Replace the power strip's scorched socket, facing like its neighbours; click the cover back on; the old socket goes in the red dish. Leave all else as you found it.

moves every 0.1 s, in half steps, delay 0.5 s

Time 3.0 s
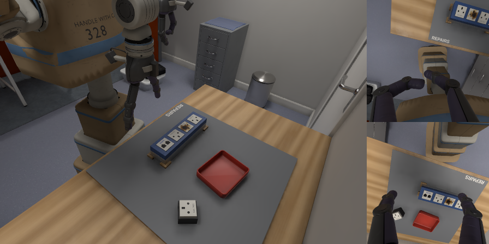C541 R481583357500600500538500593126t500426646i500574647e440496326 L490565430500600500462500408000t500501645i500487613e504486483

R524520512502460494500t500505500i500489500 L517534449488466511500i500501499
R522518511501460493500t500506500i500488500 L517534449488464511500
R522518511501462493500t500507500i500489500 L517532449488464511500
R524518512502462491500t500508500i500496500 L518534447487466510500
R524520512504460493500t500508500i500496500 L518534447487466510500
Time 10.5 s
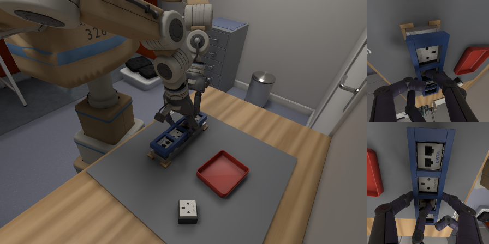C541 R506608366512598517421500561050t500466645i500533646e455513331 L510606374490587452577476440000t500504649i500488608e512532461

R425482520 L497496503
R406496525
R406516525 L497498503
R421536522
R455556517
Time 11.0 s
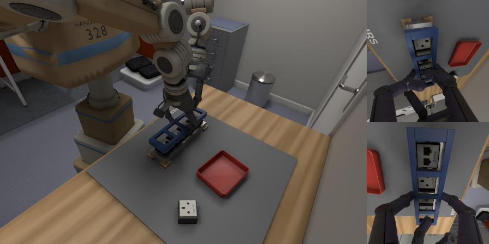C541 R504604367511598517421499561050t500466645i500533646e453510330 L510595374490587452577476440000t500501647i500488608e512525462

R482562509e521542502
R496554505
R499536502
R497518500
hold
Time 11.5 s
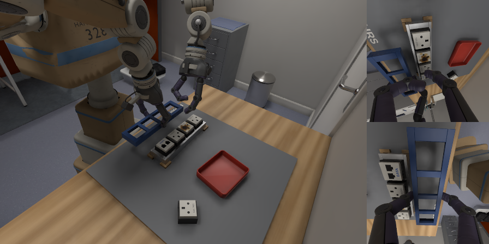C541 R484606372512598517421499561050t500466645i500533646e447508324 L510595374490587452577476440000t500500646i500488608e512525462

hold
R499496504
hold
hold
hold
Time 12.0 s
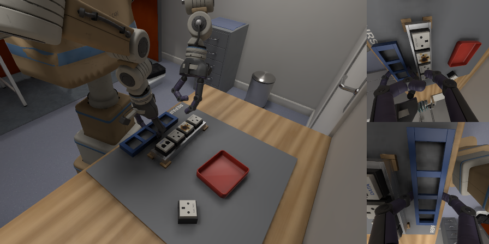C541 R482618373511598517421498561050t500466645i500533646e450517324 L510595374490587452577476440000t500500646i500488608e512525462

R499498504 L499498504
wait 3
Rt500533488i500453478
Rt500512498i500482496
Rt500499500i500501500
Rt500497500i500503500
Rt500495500i500504500
Rt500494500i500506500
hold
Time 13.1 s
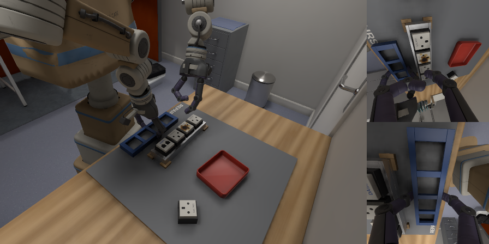C541 R482618373511598517421499561051t500466645i500533646e451517324 L510595374490587452577476440000t500500646i500488608e512525462

Rt500498500i500503500
R497492503 L500500506
R497472503 L511514517
R500450503 L523528532
R506428502 L527536539
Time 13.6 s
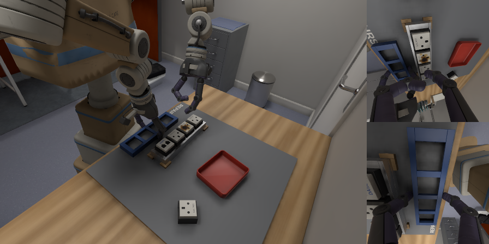C541 R482618373511598517421499561061t500460645i500538646e451517324 L510595374490587452577476440000t500500646i500488608e512525462

R516422503 L524534536
R545448499e501470517 L515520523
R575478498500500500500e525492532
R591498498500500497500e539508538 L500498503
R591502498
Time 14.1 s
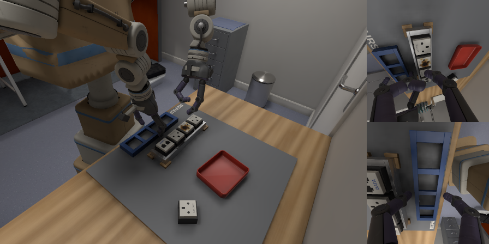C541 R482613373511598517421499561066t500458645i500541646e449513324 L512598377490587452577476440000t500500646i500488608e514527464

R578502498
R564500499
R537498500
R514498502
R502498501
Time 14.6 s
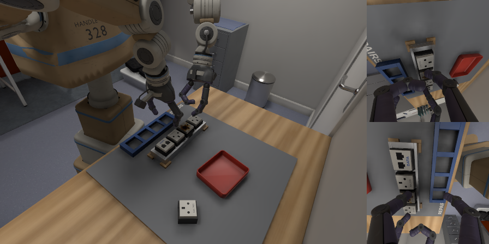C541 R496603373512598517421499561066t500458645i500541646e451507329 L516603381490587452577476440000t500500646i500488608e516530468

R499498502
hold
hold
hold
hold
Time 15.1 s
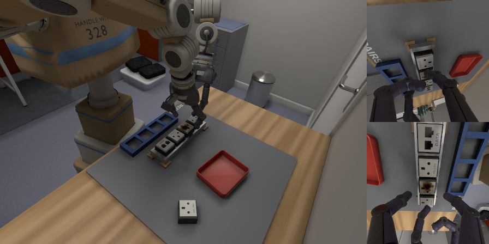C541 R510603372512598517421499561066t500458645i500541646e457510335 L516603381490587452577476440000t500500646i500488608e516530468

hold
R497498500
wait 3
R497514500t500504501i500494500 L497510500
R498532499t500518498i500474495 L498522499
R498540499500502500500t500505500i500492499 L498524499
R499534502t500521495i500473492 L499520502
R497520503t500494501i500512502 L497518503
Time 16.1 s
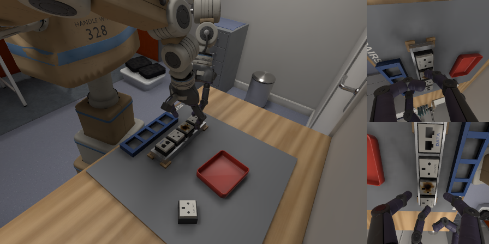C541 R510604372513598517421500561066t500458645i500541646e457510335 L516603381490587452577476440000t500500646i500488608e516530468

Ri500513503 L496522505
Rt500490502i500516504 L496522505
R500500500t500495501i500508502
Rt500499500i500501500
Ri500497500
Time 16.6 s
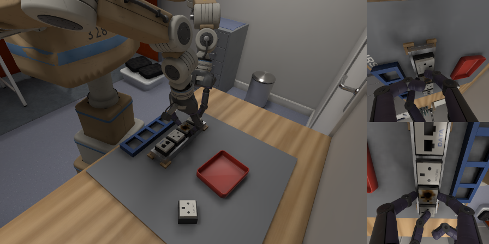C541 R510611371512598517421499562036t500472644i500525643e459515335 L516607380490587452577476441000t500500645i500488608e516532467

Rt500505500i500495499
Rt500505500i500495500 Lt500501503
Rt500505500i500495500 Lt500502503
Rt500505500i500495500
Rt500505500i500495500 Lt500503504
Rt500505500i500494500
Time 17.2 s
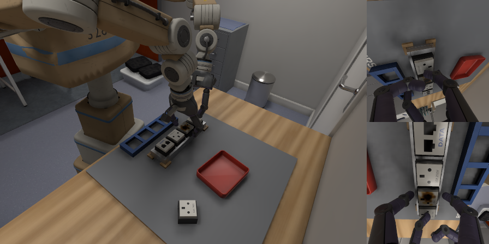C541 R510612371513598517421500562058t500463646i500538647e459516335 L517607380490587451577475441000t500499644i500488608e516533467

Rt500501500i500494500
Rt500501500i500499500 Lt500504504
Rt500517495i500476492
Rt500533486i500456478 Lt500505504
Rt500542477i500444462 L495524506
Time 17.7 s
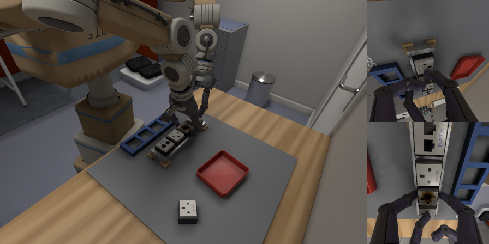C541 R510612371513598517421500562044t500470646i500531647e459516335 L517607380490587451577475441000t500498644i500488608e516533467

R499494502t500540478 L495528506
R499490502t500539479i500442460 L495532506t500506504
R496486502 Lt500507505
R497486500t500538480i500443461 L494532508
R497486500 Lt500508505
R499486502
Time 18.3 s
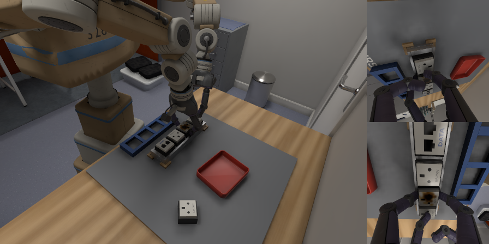C541 R510612371513598517421500562038t500475645i500529647e459516335 L517607380490587451577475441000t500498645i500488608e516533468

Lt500508505
hold
Lt500508506
hold
Lt500509506
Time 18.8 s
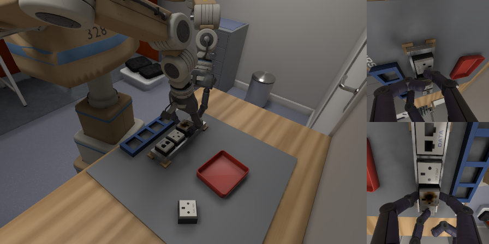C541 R510609371513598517421500562036t500475645i500528647e458514335 L517607380490586450577475441000t500498645i500488608e516533468

hold
Lt500510506
R498498499
Lt500510506
hold
Lt500511506
hold
R500486500
R500468500 Lt500511505
R501454496500504500500
R506454487500512500500
R512466479500522500500 L496516505
R519484471500530500500 L496486507
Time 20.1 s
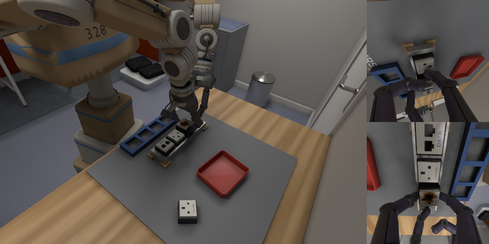C541 R510609371513598517421500562036t500476645i500529647e458514335 L517607380490586450577475441000t500499646i500488608e516533468

R520498467500536500500e502502501 L502458523t500508505
R520500467500538500500 L507434550t500502502e521452552
R517498470498538499500t500537481i500443460 L508432580t500493497
R516500472498538499500 L511442598t500492496
R519502471498536499500 L512456594
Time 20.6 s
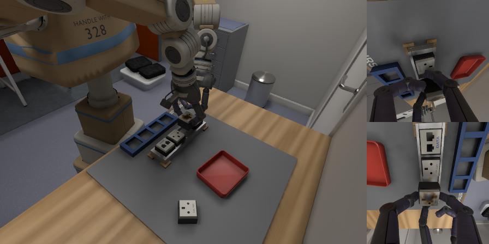C541 R511600369514598516427500568036t500476645i500529647e456509334 L516607381490587451577475441000t500501646i500488608e516533468

R521502468500536500500 L511466577t500497498
R523502467500538500500 L507478553
R521502466499538502500 L502488525
R520502467498538499500
R520500464498538499500
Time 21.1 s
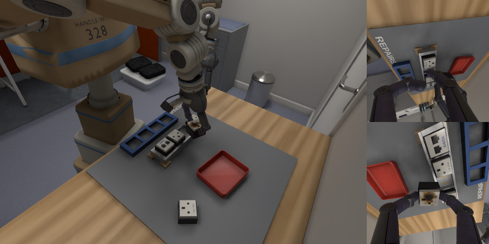C541 R517600360519598510453500588036t500475645i500528647e456510334 L519594395491587452577475441000t500503648i500488608e522523482

R520500467498536499500
R519502469500536500500
R519502469500538500500
R520502467498538499500
R520500467498538499500 L496498502
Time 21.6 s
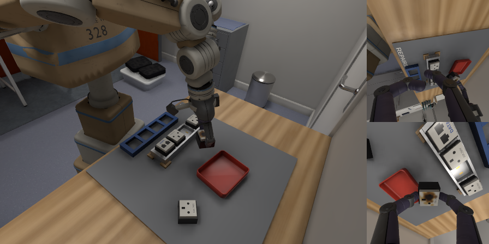C541 R523601351520598504485500599036t500475645i500528647e458514335 L521590406490587452577476441000t500500646i500488608e523521494

R521500468498538499500
R516500475500530500500
R506500487500516500500
R498498496498506499500
R496498499
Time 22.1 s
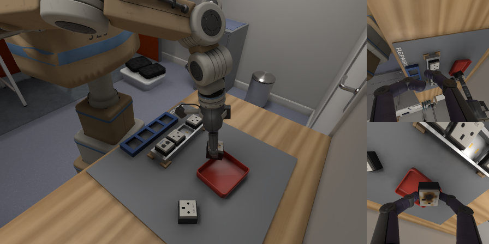C541 R529602342520598497518500598036t500475645i500528647e462518339 L521590406490587452577476440000t500500646i500488608e523521494

hold
hold
hold
hold
hold
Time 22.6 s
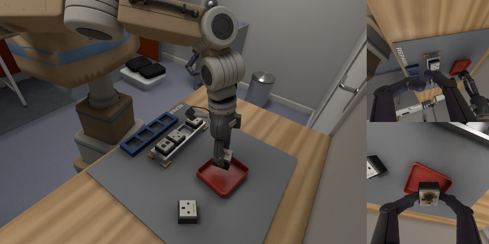C541 R533603336519598492538500592036t500475645i500528646e465522345 L521590406490587452577476440000t500500646i500488608e523521494

hold
R492496504 L497498500
R490496502
hold
R494498500500502500500 L497498500
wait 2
R493512499
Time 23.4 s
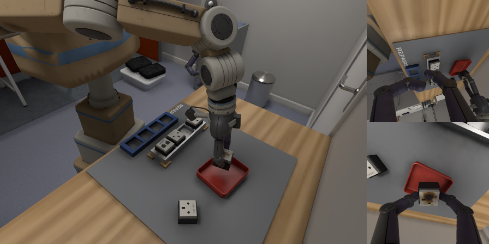C541 R533603336520598492538500592036t500475645i500528646e465522345 L521590406490587452577476440000t500500646i500488608e523521494

R493532496
R493544496
R494544498
R494532500
R495524503
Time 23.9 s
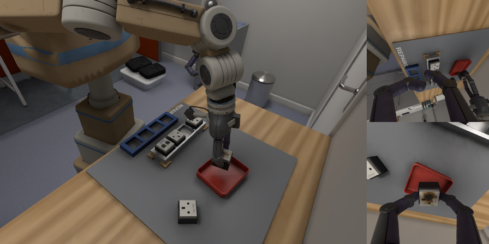C541 R533603336519598492539500592036t500475645i500528646e465521344 L521590406490587452577476440000t500500646i500488608e523521493

R495514503
hold
hold
Rt500532485i500449469
Rt500514496i500475492
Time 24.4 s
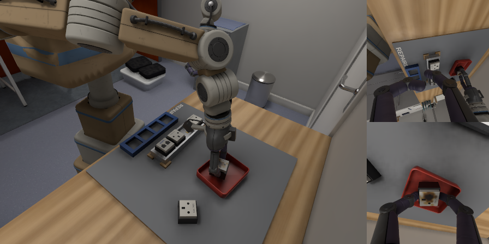C541 R533612335519598492539500592036t500475645i500528646e466527344 L521590406490587452577476440000t500500646i500488608e523521493

Rt500499500i500500501
Rt500498500i500503500
Rt500497500i500505500
Rt500494500i500506500
Rt500492501i500505500
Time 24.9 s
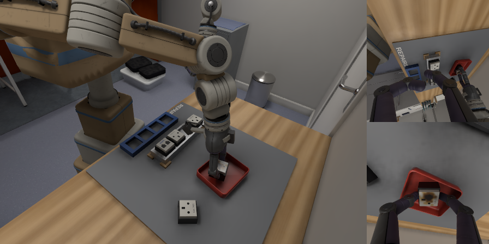C541 R533614335520598492539500592037t500475645i500528646e466529343 L521590406490587452577476440000t500500646i500488608e523521493

Rt500495501i500503500
R494494500i500501500
R494470500
R494442500500502500500
R488442492500512500500
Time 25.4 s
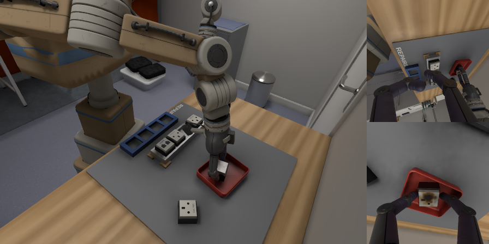C541 R533615335520598492539500592049t500468645i500534647e466529344 L521590406490587452577476440000t500500646i500488608e523521493

R479460482502524501500
R472482471502532501500
R470494467500538500500e493494489
R469500466500540500500e493500486
R469500469500540500500
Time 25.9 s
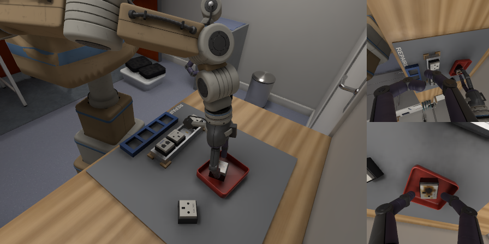C541 R532607335520598491540500592054t500465646i500535647e465525343 L521590406490587452577476440000t500500646i500488608e523521493

R469500469500540500500
R467500467499540502500
R469500469499540502500
R470500467500540500500
R470500467500540500500
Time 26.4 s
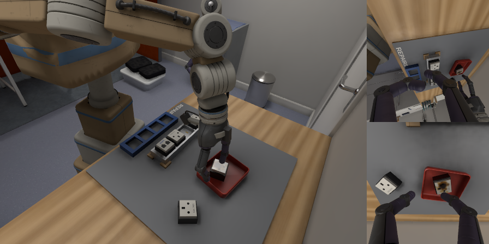C541 R526604327516598487566499575054t500465646i500535647e462522338 L521590406490587452577476440000t500500646i500488608e523521493

R469500469500540500500
R469500469500540500500
R470500467499540502500
R472500468499538502500e506504508
R471500470500538500500e503502505
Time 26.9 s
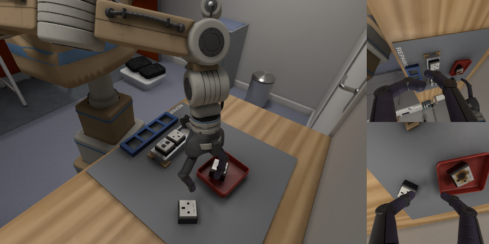C541 R519605318510598482588500547054t500465646i500535647e460523334 L521590406490587452577476440000t500500646i500488608e523521493

R477498481500526500500
R485498490500514500500
hold
R494496500500502500500
hold
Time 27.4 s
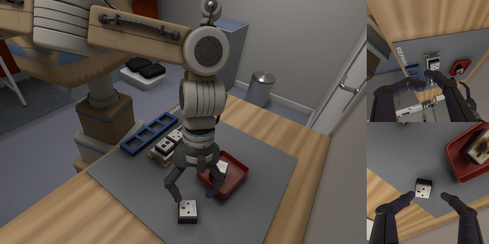C541 R513606309503598479599500513054t500465646i500535647e459525333 L521590406490587452577476440000t500500646i500488608e523521493

R495498503
hold
hold
hold
hold
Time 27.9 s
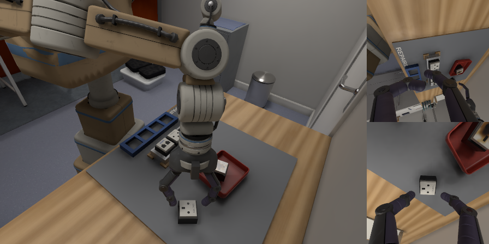C541 R511606306501598480600500503054t500465646i500535647e459525332 L521590406490587452577476440000t500500646i500488608e523521493

hold
R496496505
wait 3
R495514503
R493530502498502499500
R493540502
R496534502
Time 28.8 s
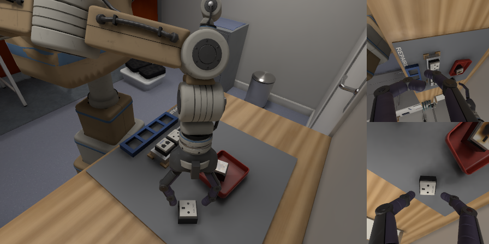C541 R511606306501598480600500503054t500465646i500535647e459525332 L521590406490587452577476440000t500500646i500488608e523521493

R496520502
R495506503500500500500
hold
hold
Rt500505500i500495500
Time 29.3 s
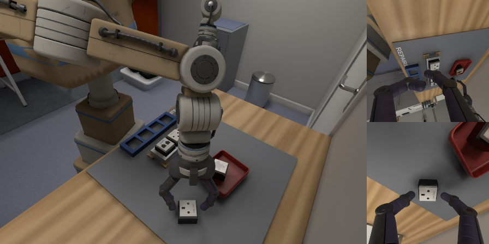C541 R510613306501598479600500502054t500465646i500535647e459528332 L521590406490587452577476440000t500500646i500488608e523521493

hold
Rt500505500i500495500
Rt500505500i500495500
Rt500505500i500495500
Rt500502500i500495500
Rt500515495i500477493
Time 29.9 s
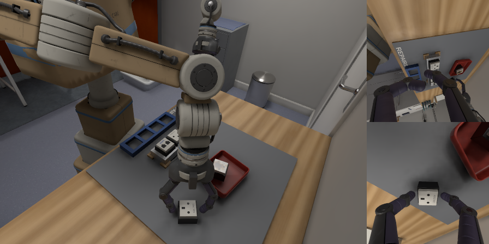C541 R510615306501598479600500502052t500466646i500535647e460530332 L520590406490587452577476440000t500500646i500488608e523521493

Rt500530487i500457479
R496494502t500541477i500445463
R496484502t500540478
R495468503t500540478i500445463
R495446506t500539479
R495428509500498500500i500444463
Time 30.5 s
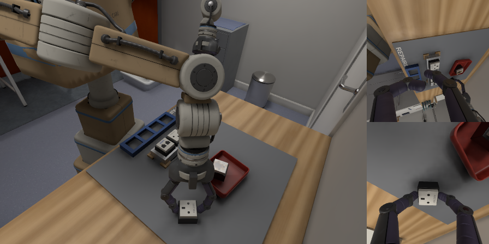C541 R510615306501598479600500502038t500473646i500528647e460530332 L521590406490587452577476440000t500500646i500488608e523521493

R494438519499486502500e495458503
R492460528499474502500e488460495
R493480533500466500500e483468489
R494492535500462500500e485484487
R494496535502460501500e488490490
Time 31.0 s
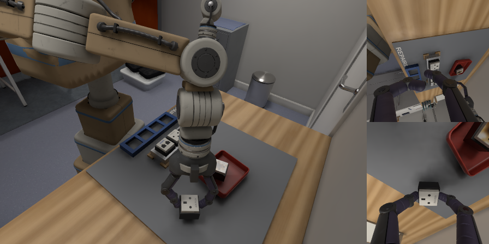C541 R511607306501598479600500502036t500475645i500528646e459527332 L521590406490587452577476440000t500500646i500488608e523521493

R495498537502460501500
R496498539500460500500
R496498539500460500500
R496498539503460500500
R496498539503460500500
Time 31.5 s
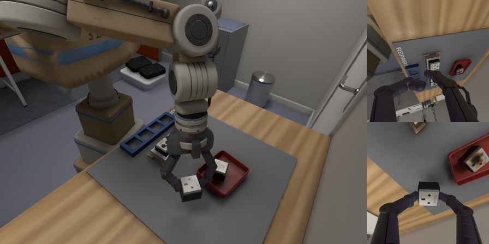C541 R510600314506598479596500529036t500475645i500528646e455517329 L520590406490587452577476440000t500500646i500488608e523521493

R496498539500460500500
R496498539500460500500
R496498539500460500500
R496498539500460500500
R496498539500460500500
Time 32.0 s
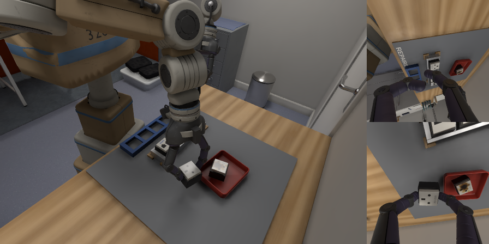C541 R510600323513598484580500561036t500475645i500528646e451514326 L521590406490587452577476440000t500500646i500488608e523521493

R497498537502460501500
R497498537503460500500
R497498537501460498500
R496498539500460500500
R496498539500460500500
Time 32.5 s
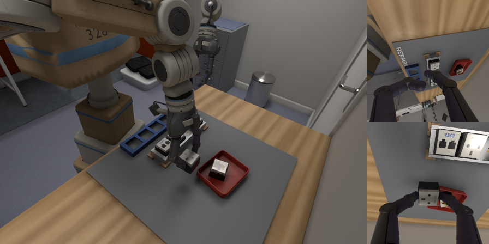C541 R510601333518598489553500585036t500475645i500528646e450513325 L520590406490587452577476440000t500500646i500488608e523521493

R496498539500460500500
R497496537500460500500
R497496537500458500500
R497498537501460498500
R497498537501460498500
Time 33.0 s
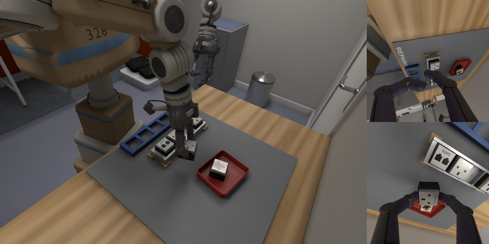C541 R510601342520598496519500598036t500475645i500528646e449512325 L520590406490587452577476440000t500500646i500488608e523521493

R497498537500460500500
R497498537500460500500
R497498537500460500500
R497498537500460500500
R497498537500462500500e514494520
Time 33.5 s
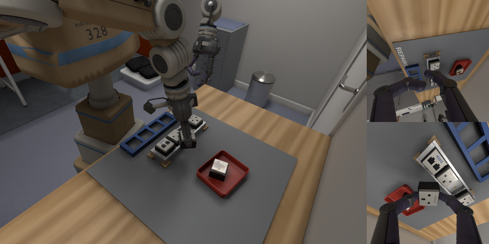C541 R510601352521598504483500599036t500475645i500528646e450512326 L521590406490587452577476440000t500500646i500488608e523521493

R497498537500460500500e515492523
R497498537500460500500
R499498538501460498500
R499498536501464498500
R496498523500476500500
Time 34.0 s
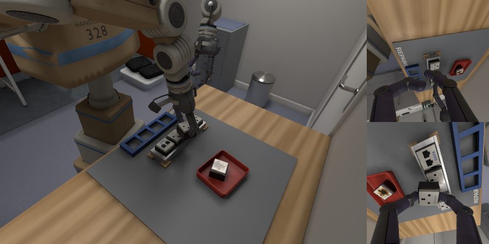C541 R510601361518598511449500586036t500475645i500528646e452511329 L521590406490587452577476440000t500500646i500488608e523521493

R497498510500488500500
hold
hold
hold
hold
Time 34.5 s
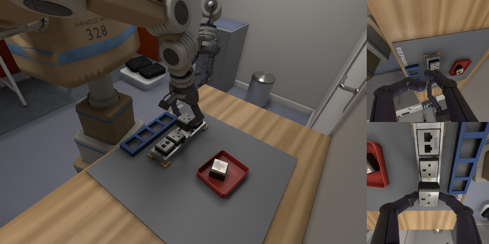C541 R510602371514598516423500564036t500475645i500528646e456510334 L521590406490587452577476440000t500500646i500488608e523521493

hold
hold
hold
R500498500
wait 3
R498508499502498501500
R500520497502498504500
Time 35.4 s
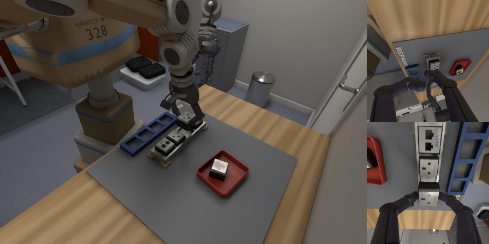C541 R510602371513598517421500562036t500475645i500528646e456510334 L521590406490587452577476440000t500500646i500488608e523521493

R500526500
R499522502
R499514502
R497504500
Rt500538480i500444462
hold
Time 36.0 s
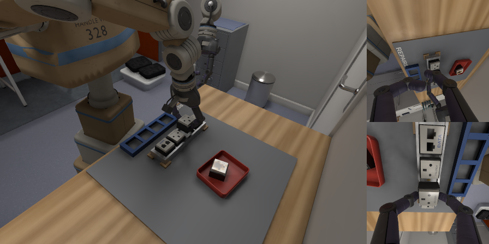C541 R510605371511598518421498561036t500475645i500528646e457512335 L521590406490587452577476440000t500500646i500488608e523521493

R499498502
hold
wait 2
R496500502
R495502503
R495506503
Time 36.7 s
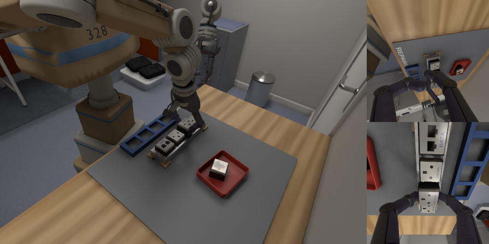C541 R510608371511598518421498561036t500475645i500528646e458514335 L521590406490587452577476440000t500500646i500488608e523521493

R496508502
R497506500
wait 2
R497508500
R497516500
R497520500
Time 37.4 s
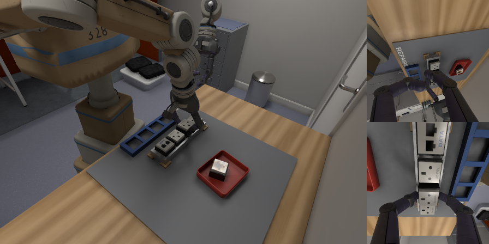C541 R510609371511598518421498561036t500475645i500528646e458515335 L521590406490587452577476440000t500500646i500488608e523521493

R497520500
R496526499
R496530499t500539479i500445464
hold
hold
